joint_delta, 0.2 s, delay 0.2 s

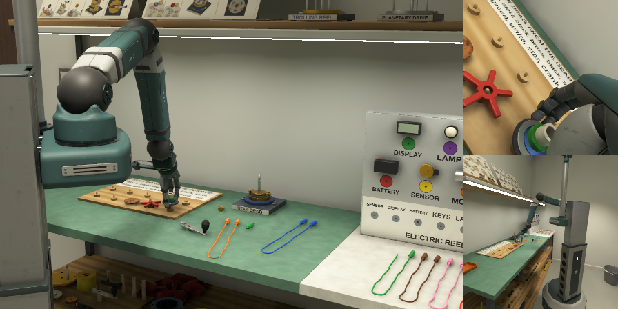R joints -61 65 100 -23 0, 326 505 865, 1 2 -100, 49 87 2, 47, tips 15 14 124, 24 76 125, 6 77 125. Torso joints 810. Base. Camera 19 -1325 1462, 26 94 -23, 96 -27 0

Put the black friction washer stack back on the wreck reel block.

R556459469573499485t500507499i499496499m500496499 B500500500
